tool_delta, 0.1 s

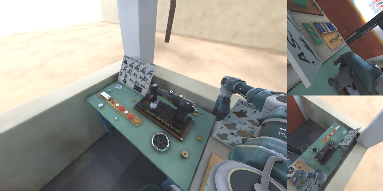R 480 559 382, -2 100 7, -33 6 -94, 31, tips 15 15 124, 15 78 126, 6 43 74, -10 40 66, -22 39 60. Base. Head -22 44. Camera 706, 0 70 71, 100 0 0

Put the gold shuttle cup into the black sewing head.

R497494499505498529501t500501500i501500500m500500501r500500501l500500500 B500500500
